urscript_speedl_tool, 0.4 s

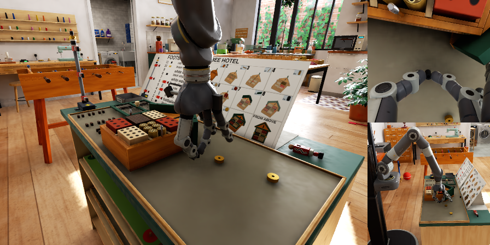R 36 246 447, 4 100 4, 69 -6 72, 8, tips 0 -17 176, 30 108 170, 0 14 178, -30 105 172. Camera 309, 0 36 93, 100 0 0

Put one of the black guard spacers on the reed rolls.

speedl(in_tool([0.005, 0.003, -0.055, 0.00, -0.01, 0.10]), a=5)
rq_move(255)
set_thumb([0.000, 0.000, 0.000])
set_index([0.000, -0.004, 0.000])
set_middle([0.000, 0.000, 0.000])
set_ring([0.000, 0.005, -0.003])
